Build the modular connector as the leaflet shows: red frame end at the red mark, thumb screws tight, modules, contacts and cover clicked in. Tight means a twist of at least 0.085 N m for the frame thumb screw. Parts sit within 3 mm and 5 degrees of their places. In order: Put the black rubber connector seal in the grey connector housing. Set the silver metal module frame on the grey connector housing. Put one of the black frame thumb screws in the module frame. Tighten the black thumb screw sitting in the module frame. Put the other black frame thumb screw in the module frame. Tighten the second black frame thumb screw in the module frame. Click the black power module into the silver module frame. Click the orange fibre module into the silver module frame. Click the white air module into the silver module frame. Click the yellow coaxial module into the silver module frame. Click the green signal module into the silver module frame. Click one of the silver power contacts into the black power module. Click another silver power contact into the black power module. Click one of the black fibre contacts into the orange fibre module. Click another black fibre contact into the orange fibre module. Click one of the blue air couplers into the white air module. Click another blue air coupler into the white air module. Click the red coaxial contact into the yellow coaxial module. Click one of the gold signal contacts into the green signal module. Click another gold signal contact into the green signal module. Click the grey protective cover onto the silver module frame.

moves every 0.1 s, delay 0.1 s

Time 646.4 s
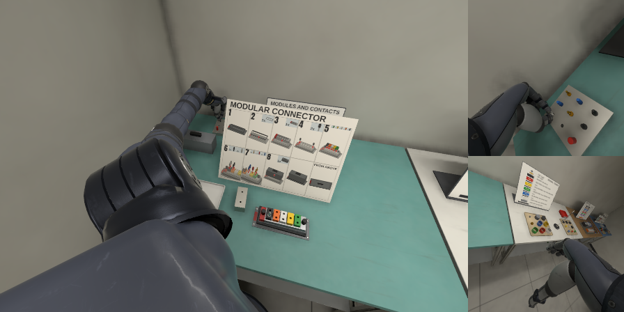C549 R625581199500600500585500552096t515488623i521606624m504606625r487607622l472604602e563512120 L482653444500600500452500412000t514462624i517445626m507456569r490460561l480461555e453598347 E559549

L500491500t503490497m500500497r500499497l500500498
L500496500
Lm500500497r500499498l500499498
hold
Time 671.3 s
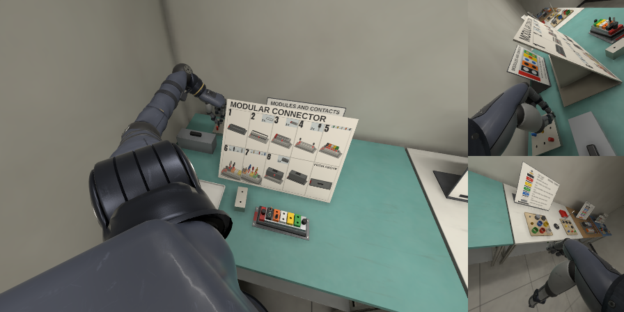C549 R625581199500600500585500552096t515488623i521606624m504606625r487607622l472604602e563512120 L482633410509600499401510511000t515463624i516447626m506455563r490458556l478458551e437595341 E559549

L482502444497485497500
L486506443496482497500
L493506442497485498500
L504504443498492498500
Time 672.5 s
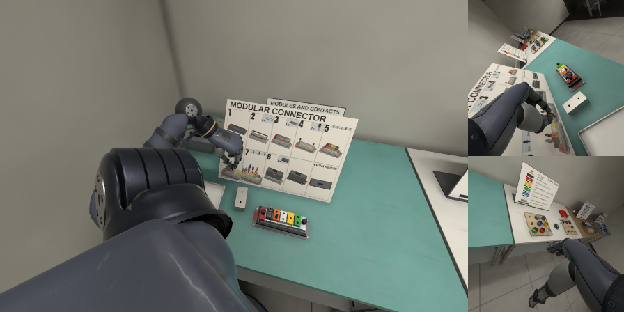C549 R625581199500600500585500552096t515488623i521606624m504606625r487607622l472604602e563512120 L504630348510599499408510537000t515463624i516447626m506455563r490458556l478458551e428615312 E559549

L548500467501529502500
L545507464499527502500
L540515463498524502500
L536522463496522501500e537510514
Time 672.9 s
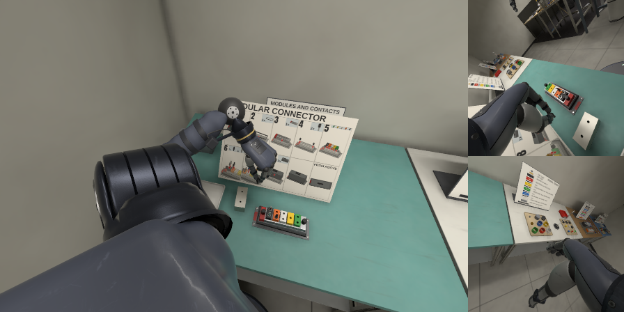C549 R625581199500600500585500552096t515488623i521606624m504606625r487607622l472604602e563512120 L524631333506600496430507571000t515463624i516446626m506455563r490458556l478458551e441613328 E559549

L529524468496518500500
L519522478497511500500
L510517488498506500500
L504510494
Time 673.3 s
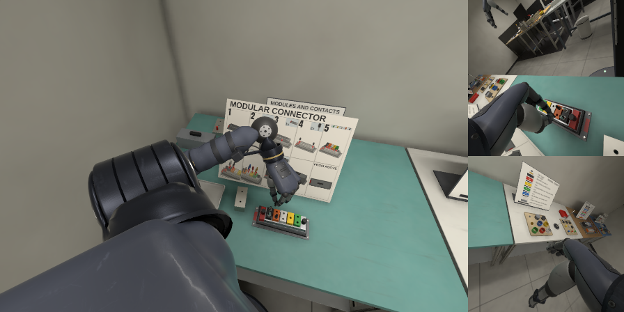C549 R625581199500600500585500552096t515488623i521606624m504606625r487607622l472604602e562512120 L534640321503600491447509584000t515463624i516446626m506455563r490458556l478458551e451618329 E559549

L502504498500501499500
hold
hold
hold
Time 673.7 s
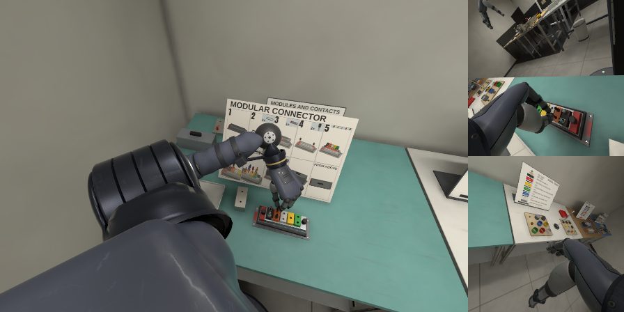C549 R625581199500600500585500552096t515488623i521606624m504606625r487607622l472604602e563512120 L535642320503599490448510585000t515463624i516446626m506455563r490458556l478458551e452618328 E559549

L500502501499500500500
L499504501
L499505501
L500504500
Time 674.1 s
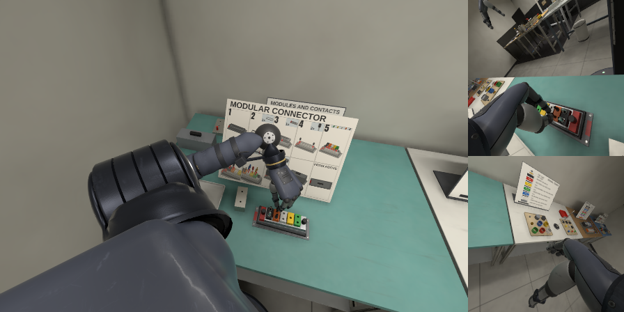C549 R625581199500600500585500552096t515488623i521606624m504606625r487607622l472604602e563512120 L535643320503599490448511585000t515463624i516446626m506455563r490458556l478458551e451618328 E559549

L500503500
hold
hold
L500500500
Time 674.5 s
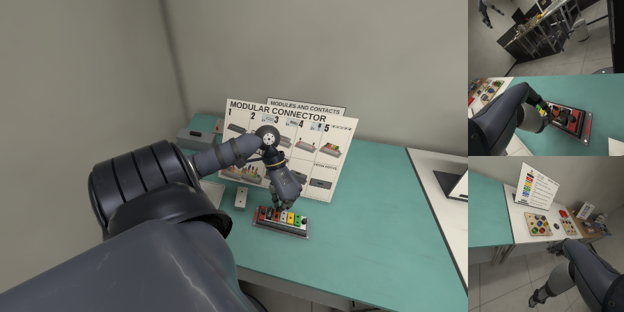C549 R625581199500600500585500552096t515488623i521606624m504606625r487607622l472604602e563512120 L535644321503599490448511585000t515463624i516446626m506455563r490458556l478458551e451619328 E559549

hold
hold
L500504500
L500507500
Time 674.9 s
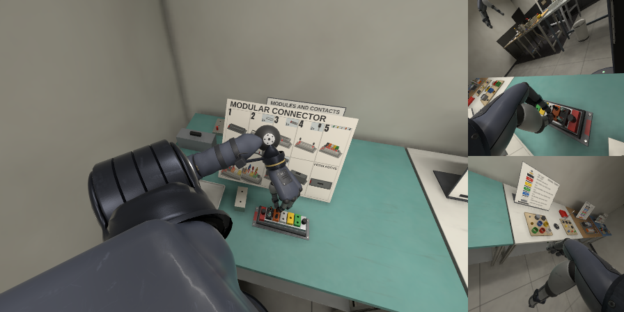C549 R625581199500600500585500552096t515488623i521606624m504606625r487607622l472604602e563512120 L535645321503599490448511585000t515463624i516446626m506455563r490458556l478458551e451619327 E559549

L500509500
L500508500
L500505500
hold
